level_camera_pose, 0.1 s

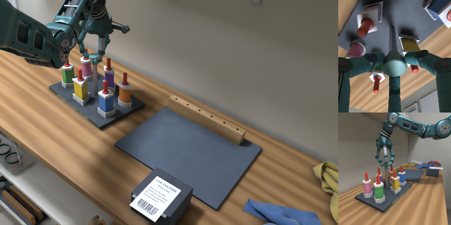R -209 528 979, -14 99 -4, -50 -11 -86, 35, tips 0 -26 152, 22 13 152, -22 13 153. Base. Camera 711, 6 61 79, 100 -10 0
R448632495486599496450489414035t500500500i500500500m500500500 B500500500

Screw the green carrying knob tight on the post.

R448632494485599502419489443018t500507498i492496497m509495496
